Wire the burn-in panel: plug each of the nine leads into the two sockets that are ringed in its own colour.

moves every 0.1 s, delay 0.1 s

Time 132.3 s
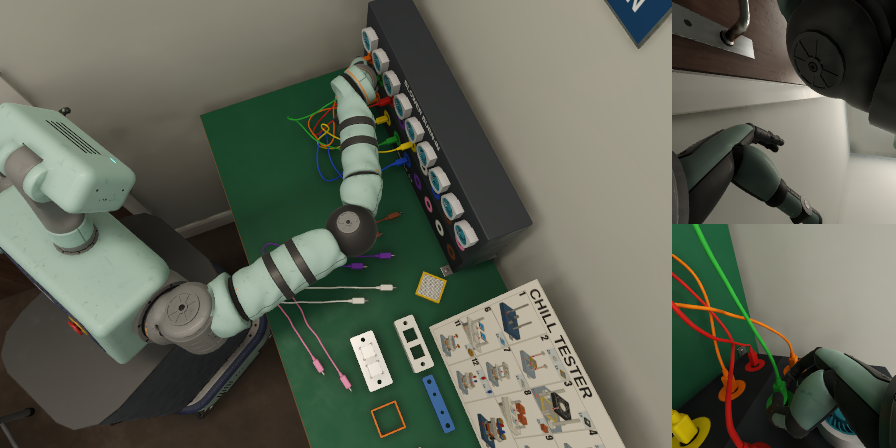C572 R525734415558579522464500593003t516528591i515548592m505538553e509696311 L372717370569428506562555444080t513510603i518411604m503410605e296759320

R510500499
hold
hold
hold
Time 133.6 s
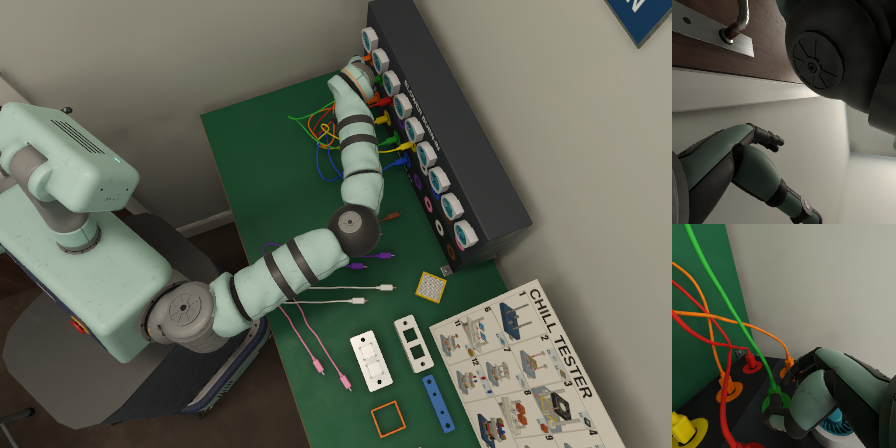C572 R522731414558579523463500593009t518524591i515552592m505538553e510692310 L373717370569428506562555444080t513510603i518411604m503410605e296759321

R463489484t497499500i499503500m500500505
R466487486m500500505
R472485489499501501500m500499504
R481487492m500499504
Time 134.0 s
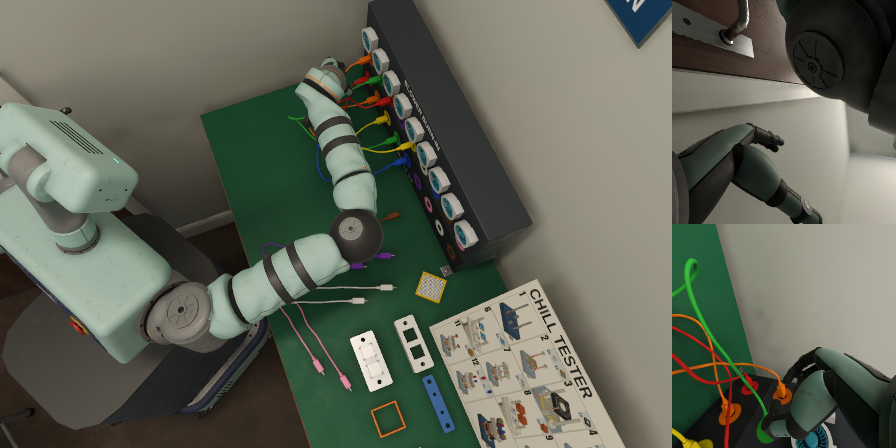C572 R506725408558578523463500593015t514520591i514558592m505537559e510686306 L373717370569428506562555444080t513510603i518411604m503410605e296759321

R489491495t500501500
R495494498500500500500
R499497499
hold
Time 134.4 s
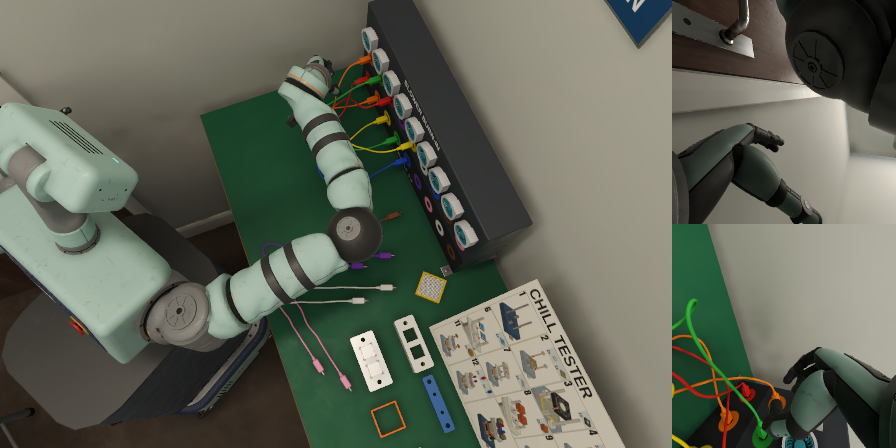C572 R502722406558579522464500593015t514520591i514558592m505537562e510684306 L373717370569428506562555444080t513510603i518411604m503410605e296760321

hold
B500500499
B498501490
B493503473
B489505457
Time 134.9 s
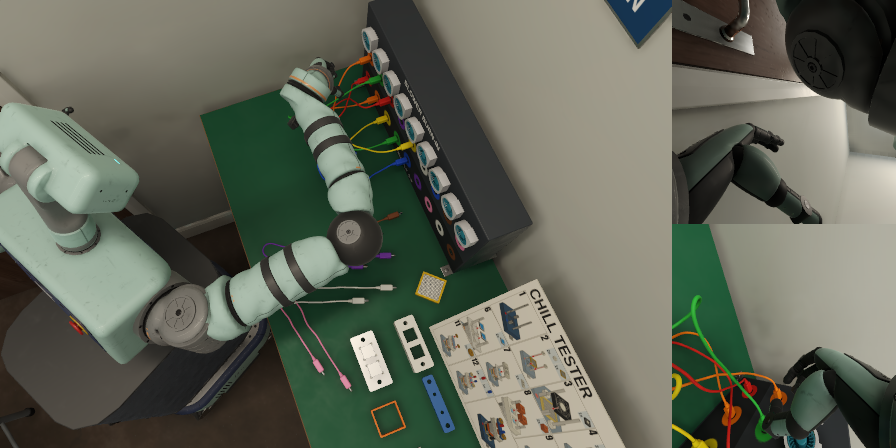C572 R505722401558579519468501595014t514521591i514558592m505537562e509684300 L375717371569428503560555442080t513510603i518411604m503410605e296759323

B487507446
B486507442
B487507444
B489506453
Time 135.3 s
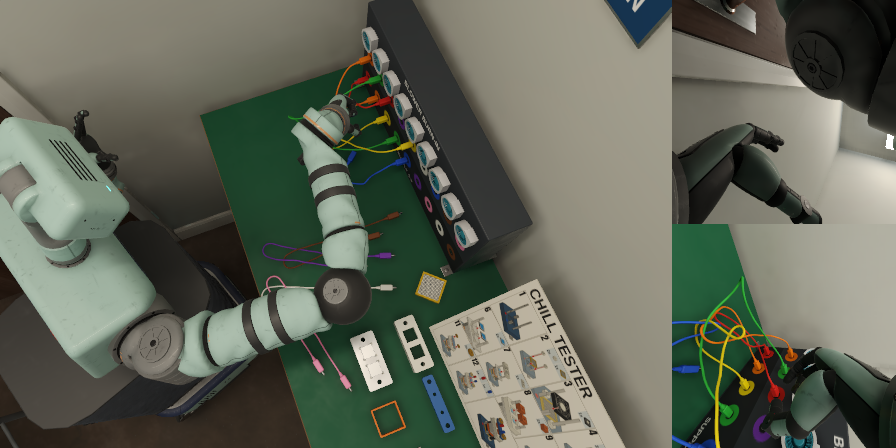C572 R515721378561579511482500598014t514521591i514558592m505537562e505684281 L381717367569428493551555434080t513510603i518411604m503410605e296759332

B492504467
B496502485
hold
hold
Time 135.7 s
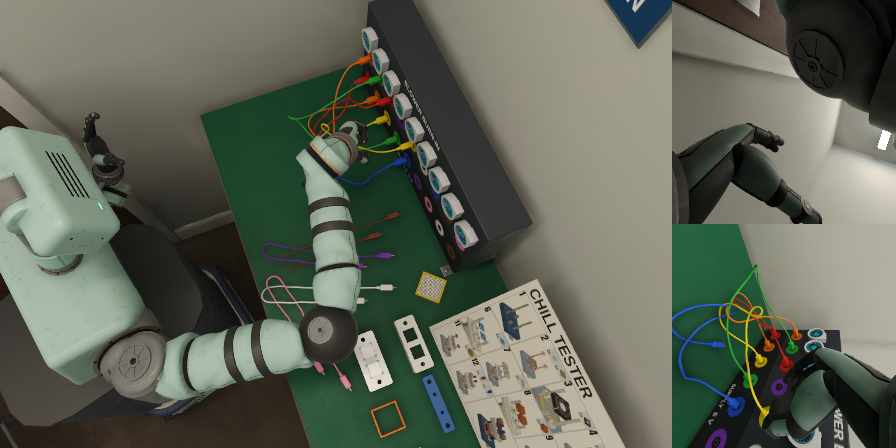C572 R519721365561579506491500600014t514521591i514558592m505537562e500684267 L385717366568428487545555430080t513510603i518411604m503410605e298760339

hold
hold
hold
hold
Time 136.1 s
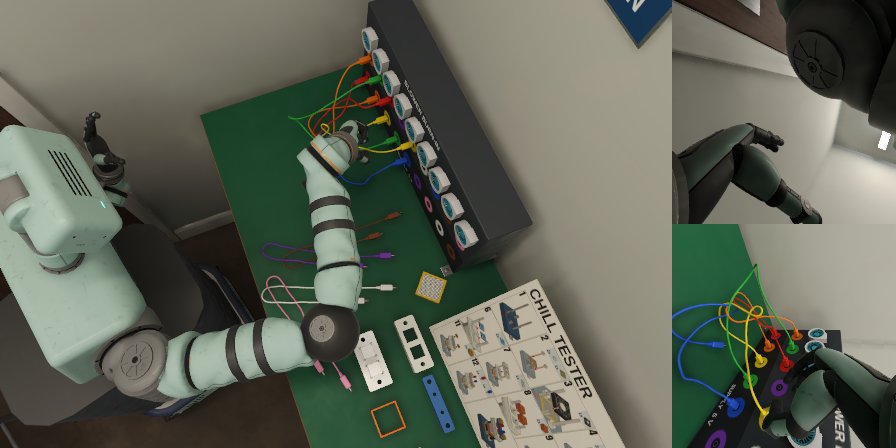C572 R519722366561579506490500600014t514521591i514558592m505537562e500684267 L385717366568428487545555430080t513510603i518411604m503410605e298759339

hold
hold
R500501495
R500507483501501502500e505511484
R501514467502502505500e508520469
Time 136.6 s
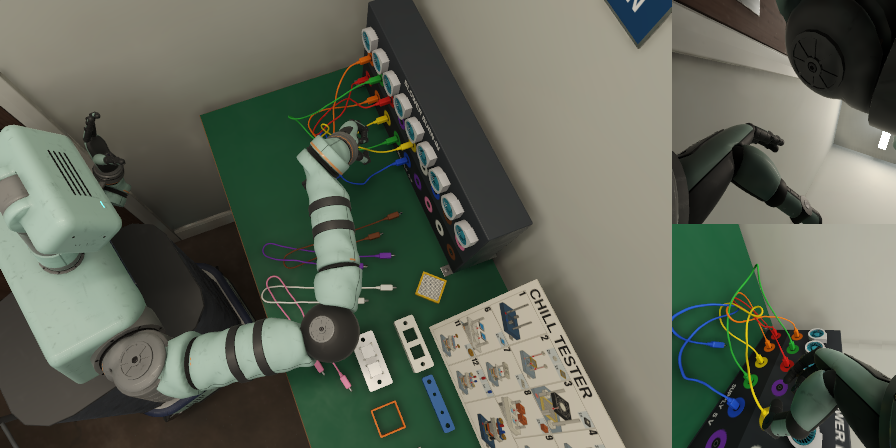C572 R519722365561579506490500600014t514521591i514558592m505537562e500684267 L385717366568428487545555430080t513510603i518411604m503410605e298759339

R502519450503502505500e507525452
R500520436503503503500e502526437
R495517428503504500500e494523430
R489513426501505498500e486517431
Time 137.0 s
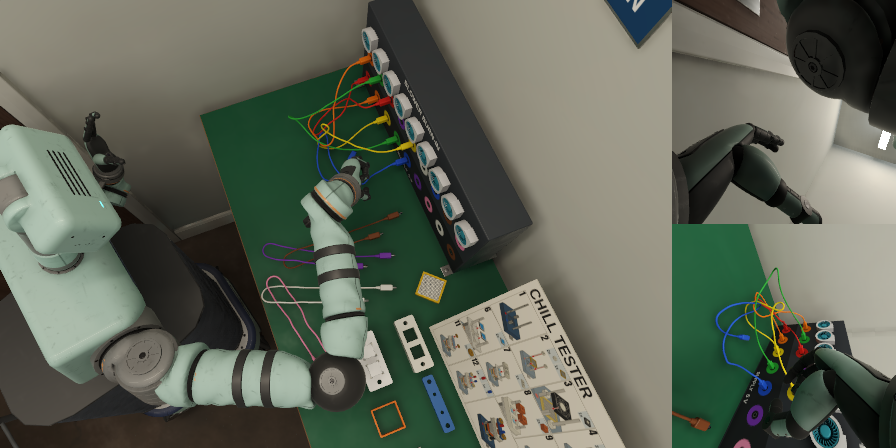C572 R519731341557582507495495600014t514521591i514558592m505537562e501696237 L385717366568428487545555430080t513510603i518411604m503410605e298759339

R484509432498504495500e480506439
R481506444496502494500e478497452
R482503459496501495500e481492466
R487501476497501496500e489493482
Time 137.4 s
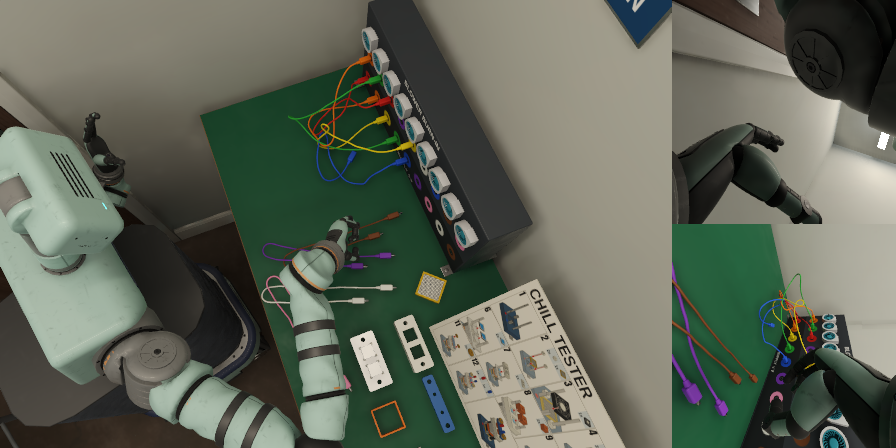C572 R512735313563577503499497600014t514521591i514558592m505537562e492696215 L385717366568428487545555430080t513510603i518411604m503410605e298760339

R494500491e497498495
R499498498499500500500
R499499500
hold
